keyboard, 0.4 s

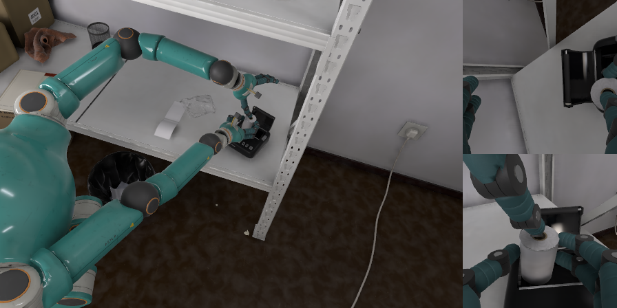R 158 899 835, 59 32 75, 79 -1 -62, 37, tips 0 -30 145, 12 26 147, -12 23 146. L 192 811 879, 65 68 34, -48 71 -51, 126, tips 0 76 145, 12 -74 147, -12 -74 147. Camera 981, 8 79 60, 99 -11 0

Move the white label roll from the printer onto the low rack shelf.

R> d1 r5 w1 x15 L> a13 r37 s3 i3 l6 thumb 0 -1 0
